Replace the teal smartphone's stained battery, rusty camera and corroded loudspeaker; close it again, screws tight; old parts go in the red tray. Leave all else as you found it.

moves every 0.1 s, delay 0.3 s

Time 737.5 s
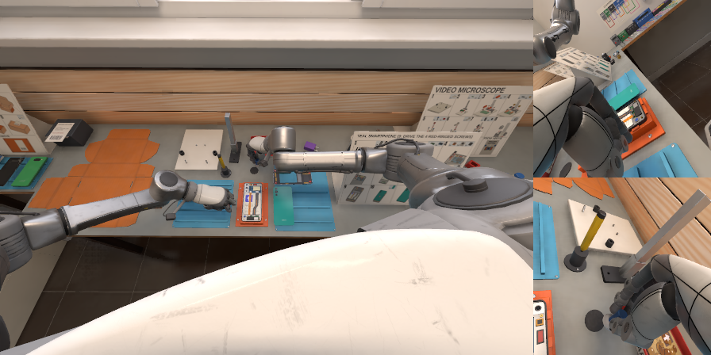C560 R494669365499600501431499572004t517538633i525558635m506559634r489540567e599609318 L466673313530595501405530500000t523452587i519449634m506453580r489456571e371596264 E482560

R554495487500526500500e529501467
R553495488501525500500
R547499490501523500500
R540504491500519500500
R529510493500514500500
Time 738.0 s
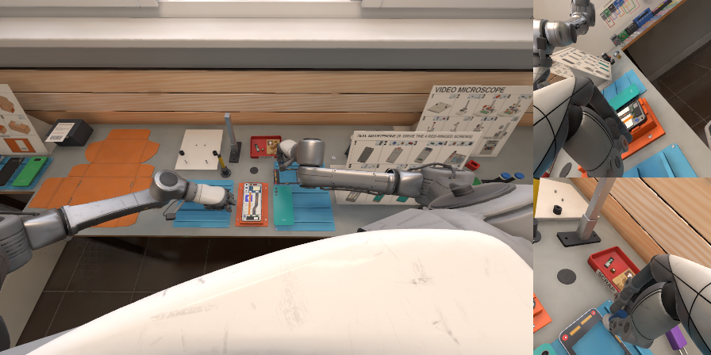C560 R522666359497600502470497595004t517538633i525558635m506559634r489540567e616611299 L465673313530595501405530500000t523452587i519449634m506453580r489456571e371596264 E482560

R519512495500509500500
R509511497
R502509498500502499500
hold
hold
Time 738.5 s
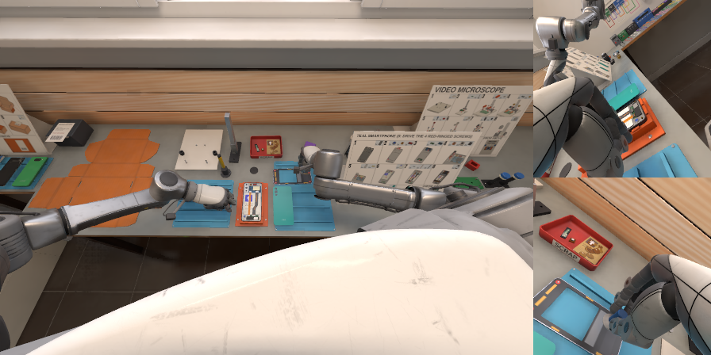C560 R538669357496600503495496600004t517538633i525558635m506559634r489540567e620612290 L465673313530595501405530500000t523452587i519449634m506453580r489456571e370596264 E482560

hold
R501502499e500498503
R500505499
R500509499
R500512499501500500500
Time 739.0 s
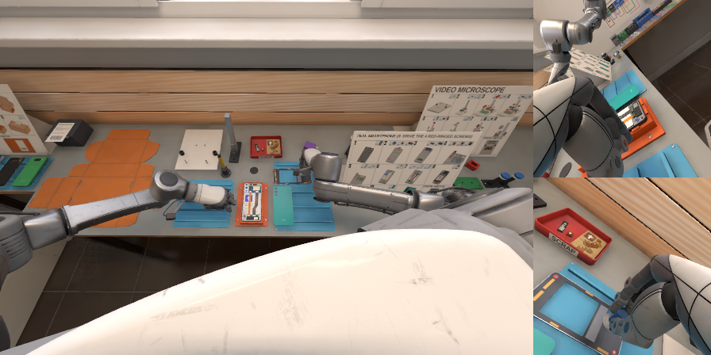C560 R538671356497600503497497600004t517538633i525558635m506559634r489540567e620613288 L465673313530595501405530500000t523452587i519449634m506453580r489456571e371596264 E482560

R500513499
R500512499
R500508499
R500504499
hold
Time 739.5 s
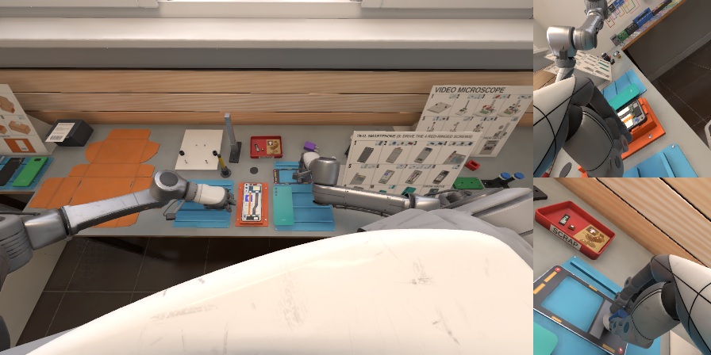C560 R538678356497600504497496600004t517538633i525558635m506559634r489540567e618615287 L465673313530595501405530500000t523452587i519449634m506453580r489456571e371596264 E482560

R500500499
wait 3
R500500499
R500501499
R500502499
R500502499
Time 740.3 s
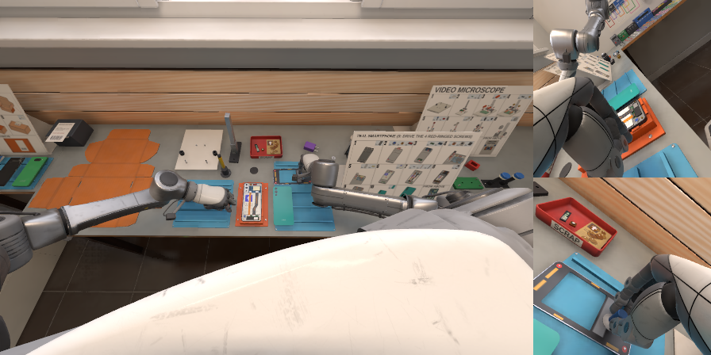C560 R538679356497600504497496600004t517538633i525558635m506559634r489540567e618616287 L465673313530595501405530500000t523452587i519449634m506453580r489456571e371596264 E482560

hold
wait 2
R500499499
R500498499
R500494499
R500488499
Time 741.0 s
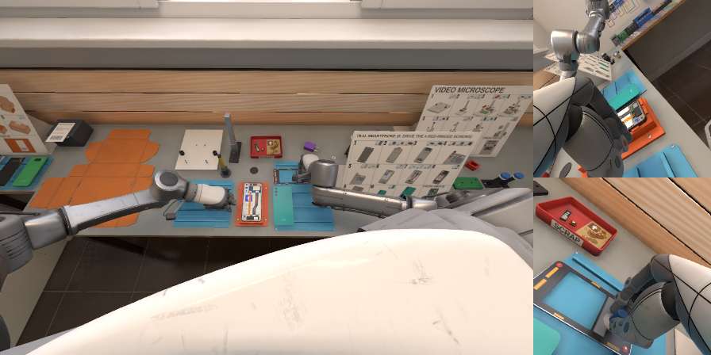C560 R538680356497600504497496600004t517538633i525558635m506559634r489540567e618616287 L465673314530595501405530500000t523452587i519449634m506453580r489456571e371596264 E482560

R500485499
R500484499
R500487499
R500491499
hold
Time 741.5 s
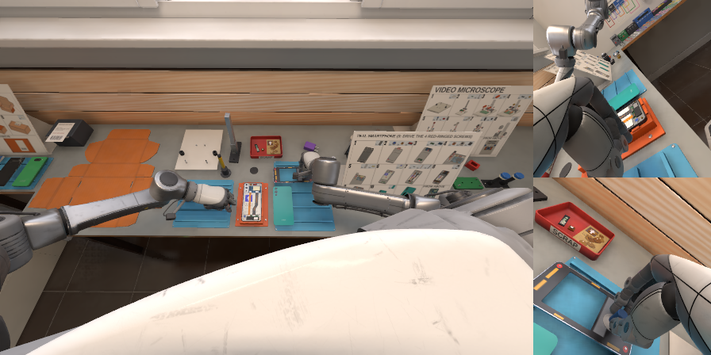C560 R538674356497600504497496600004t517538633i525558635m506559634r489540567e619615287 L465673313530595501405530500000t523452587i519449634m506453580r489456571e371596264 E482560

R499498499 L500499499
hold
hold
R500499499
hold
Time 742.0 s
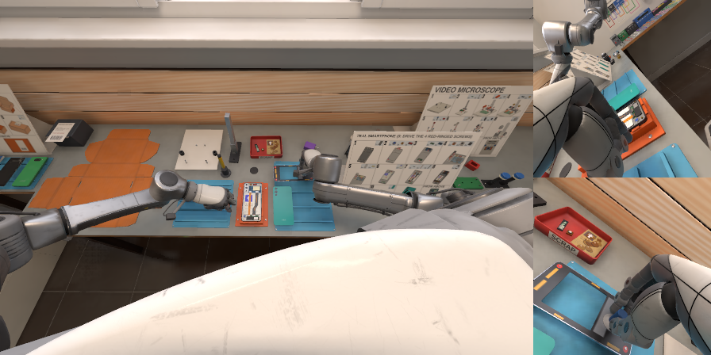C560 R538672356497600504497496600004t517538633i525558635m506559634r489540567e619614288 L465673313530595501405530500000t523452587i519449634m506453580r489456571e371596264 E482560

R500498499 L498498498
R500497499 L496496497
R499495499500498500500 L493493496
R497493498500497500500 L491491495
R494492496500494500500 L489491495500500499500
R490492495500491500500 L490491495
R485492494500487501500e503491511 L490492495
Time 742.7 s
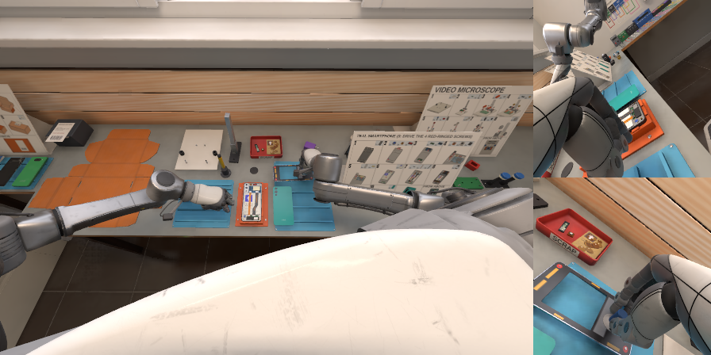C560 R538671356497600504494496600004t517538633i525558635m506559634r489540567e620613288 L463671312530595501405530500000t523452587i519449634m506453580r489456571e368594262 E482560

R480493492500483501500e503489514 L492493495499501500500
R477495490500480501500e502489515 L494495496
R474496489500478501500e500489516 L497497498
R473497488500476501500
R472497488500475501500
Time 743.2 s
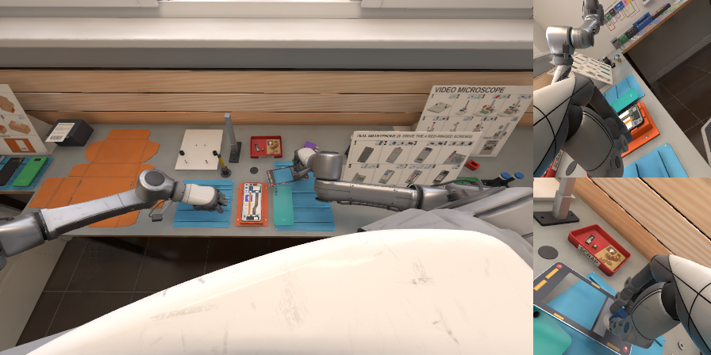C560 R529668353496600503469496595004t517538633i525558635m506559634r489540567e621609294 L458667310531595500405531500000t523452587i519449634m506453580r489456571e365591259 E482560

R472498488499474501500
R472498488499475501500
R472498488500475501500
R471497488500475501500
R471497488499475501500
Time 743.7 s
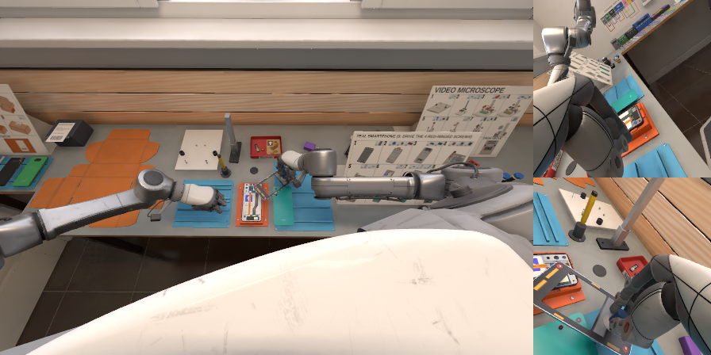C560 R515667347494600501432496573004t517538633i525558635m506559634r489540567e619604304 L458667310531595500405531500000t523452587i519449634m506453580r489456571e365591259 E482560

R471497488499474501500
R472498489499475501500
R473498489499476501500
R474499489499477501500e474478536
R477501490499480501500e473480533
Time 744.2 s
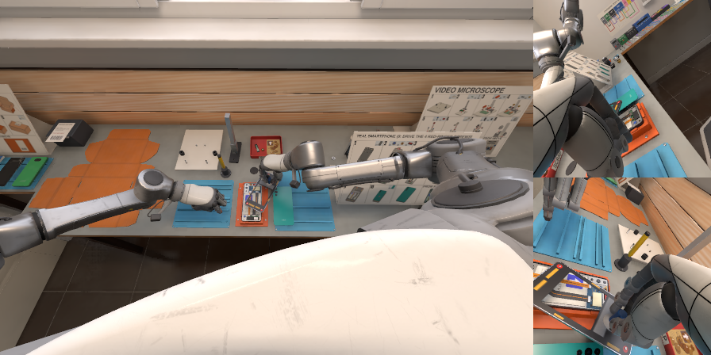C560 R501666341494600498408495539004t517538633i525558635m506559634r489540567e613598316 L458667310531595500405531500000t523452587i519449634m506453580r489456571e365591259 E482560

R482503492499484501500e475484526
R486505494500488501500e479489520
R491505496500491500500e483493514
R495506497500495500500e488497508
R497505497e493499504
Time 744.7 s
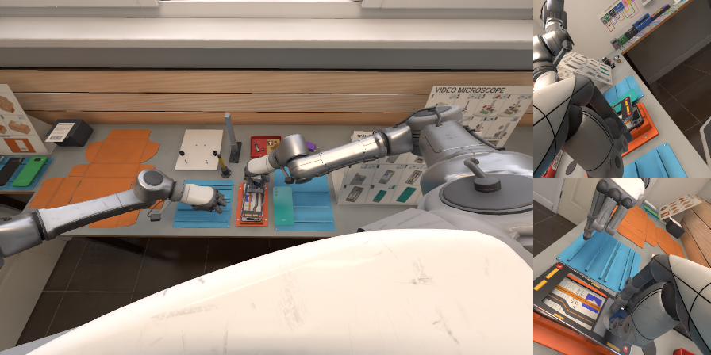C560 R489668336494600496400494504004t517538633i525558635m506559634r489540567e599588333 L458667310531595500405531500000t523452587i519449634m506453580r489456571e365591259 E482560

R499504498500499500500e496501502
hold
hold
hold
R501500499 L506499499
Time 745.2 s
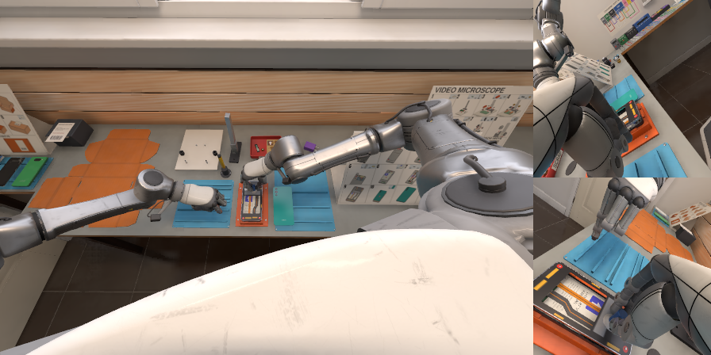C560 R488670335494600495400494498004t517538633i525558635m506559634r489540567e596588335 L458667310531595500405531500000t523452587i519449634m506453580r489456571e365591259 E482560

R501501499 L514499499
R501503499 L526500499
R500503499 L536501500500499500500
R501504499 L543503500
R501503499 L543506499
R500502499499501501500 L536510499
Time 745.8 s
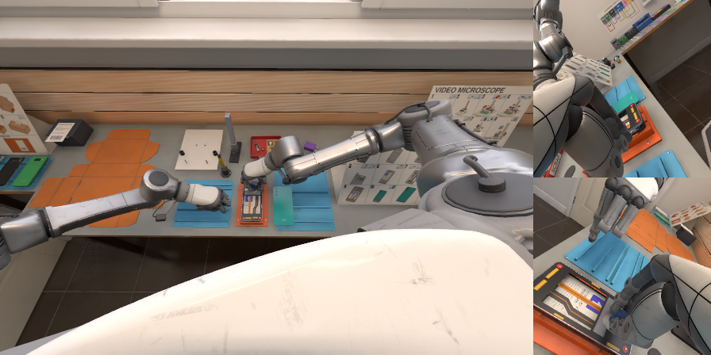C560 R488672336495600495400494498004t517538633i525558635m506559634r489540567e596589335 L466667310531595500405531500000t523452587i519449634m506453580r489456571e369593264 E482560

R500501499 L526514498
R500501499500500500500 L516514498
L509512498
L504508499
L501505500
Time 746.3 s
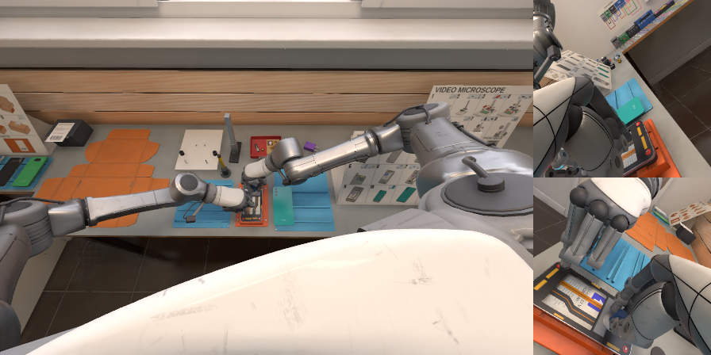C560 R488673335494600494400494499004t517538633i525558635m506559634r489540567e596590334 L483672310531595500405531499000t523452587i519449634m506453580r489456571e377597272 E482560

hold
hold
hold
hold
hold
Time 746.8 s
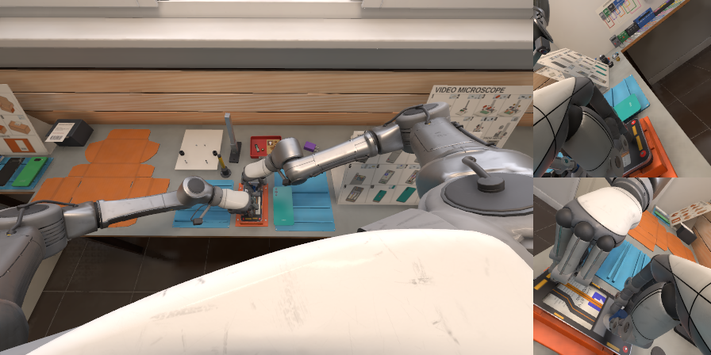C560 R488673336494600495400494499004t517538633i525558635m506559634r489540567e596590334 L485676310531595500405531499000t523452587i519449634m506453580r489456571e381601272 E482560

R500501498
R500503498
R500504499
R500505499
hold
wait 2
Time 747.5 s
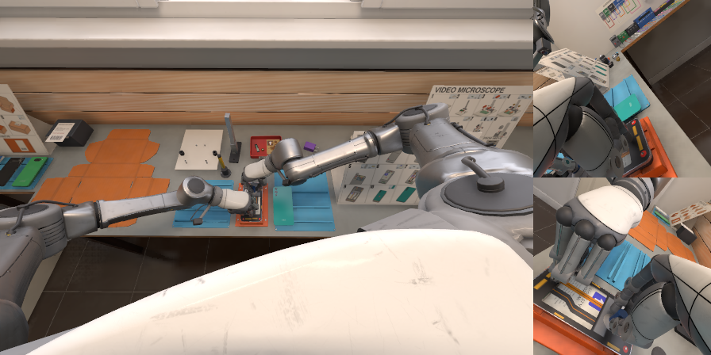C560 R487674336494600495400494499004t517538633i525558635m506559634r489540567e596590334 L485676310531595500405531499000t523452587i519449634m506453580r489456571e380601272 E482560

L500501499
L500503499
L500504499
L500504499
L500505499
L500505499i499499500
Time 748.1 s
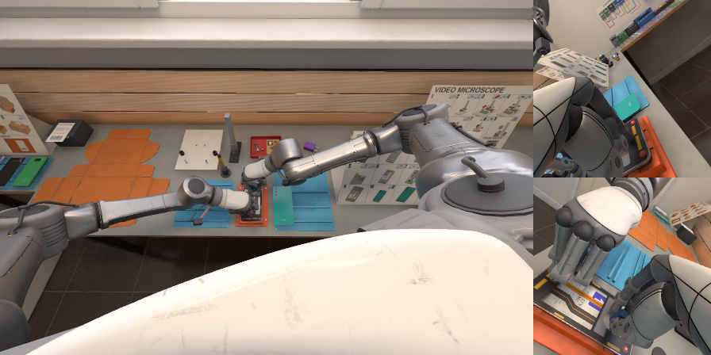C560 R487674336494600495400494499004t517538633i525558635m506559634r489540567e595590334 L485677311531595500405531499000t523452587i519449634m506453580r489456571e381602272 E482560

L499506499
hold
Li499498501
Li499497501
Li499498501
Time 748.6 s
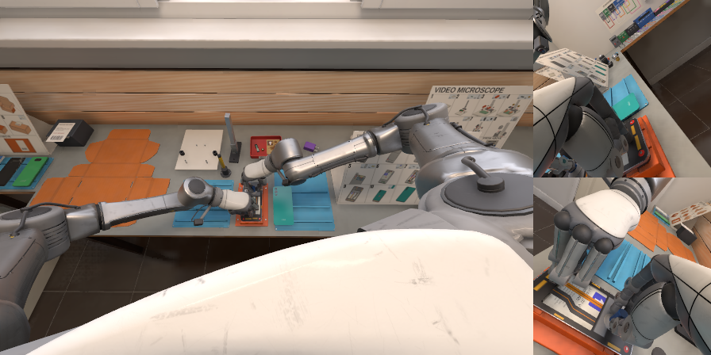C560 R487674336494600495400494499004t517538633i525558635m506559634r489540567e595590335 L485678311531595500405531500000t523452587i519449634m506453580r489456571e381603272 E482560

L500506500
hold
L500506500
L500507500
L500508500
L500509500
hold
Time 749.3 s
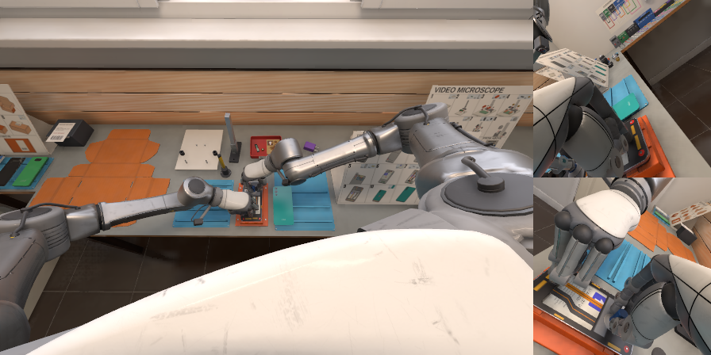C560 R487674336494600495400494499004t517538633i525558635m506559634r489540567e595590335 L485678311532595500405532500000t523452587i519449634m506453580r489456571e381603272 E482560

Li499497501
hold
R501504499
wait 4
R501505499
hold
R499504499500500496500
R496504499500500488500
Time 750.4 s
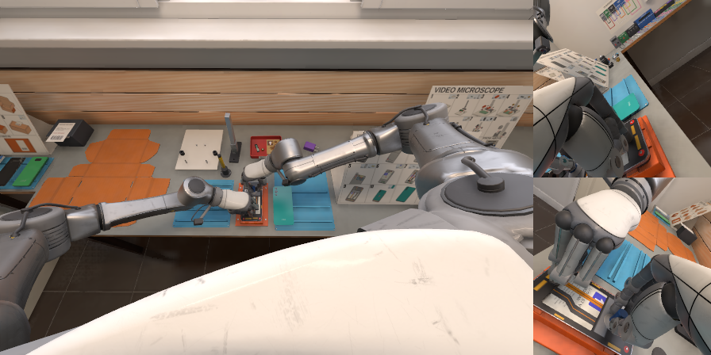C560 R487674336494600495400494499004t517538633i525558635m506559634r489540567e595590335 L485678311532595500405532500000t523452587i519448635m506453580r489456571e381603272 E482560

R494504499500500482500
R492505499500500480500r500498502
R492505499500500480500i499494498
R492504499500500480500t503517494i499496498m500497499r500498502
R492504499500500480500t504519494i499498499m500498500r500498502
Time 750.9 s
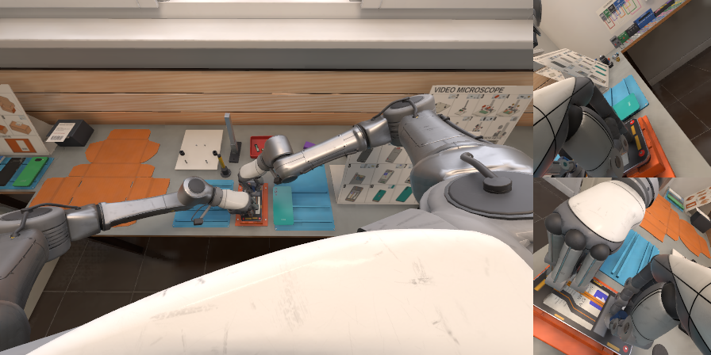C560 R486674336511599495401511499004t516537633i525556634m506558633r489540567e588588340 L485678311532595500405532499000t523452587i519449634m506453580r489456571e381603272 E482560

R492504499500500480500m500499500r500498503
R493503500500500485500r500498503
R495502500500500492500i500500501
Ri500498500
Ri499496499m500497498 L501509500501500501500
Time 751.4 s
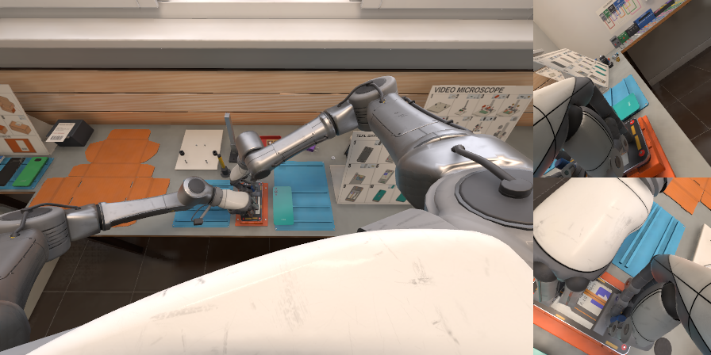C560 R484675336544590496410544499005t516535634i524555634m506557633r489536571e566583348 L485678311532595500405532500000t523452587i519449634m506453580r489456571e381603272 E482560

Rt503515495i499494498m500496498
hold
hold
R501499500
R502498500500500501500 Li500499500
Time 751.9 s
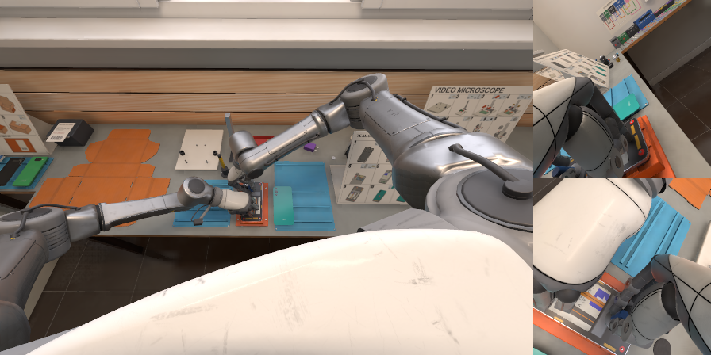C560 R484675336548588496412548499004t516537633i525557635m506559634r489536573e561582349 L485678311532595500405532500000t523452587i518448635m506453580r489456571e381603272 E482560

R503496500500500503500
R505492500500500505500
R507489500500500508500
R508488500500500512500 Li500501499
R510490500500500514500
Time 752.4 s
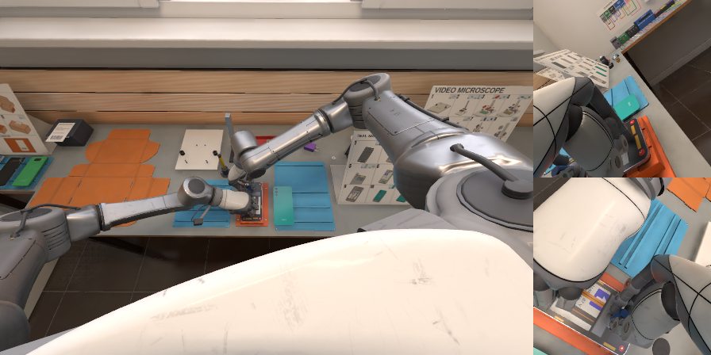C560 R484673336546589496411546499004t517538633i525557635m506559634r489536573e563582348 L486678311532595500405532500000t523452587i519447635m506453580r489456571e381603271 E482560

R510492500500500514500 Li499500500
R507495500499500510500 Li500501500
R504497500499500507500 Li500501500
Li500501500
R501500499
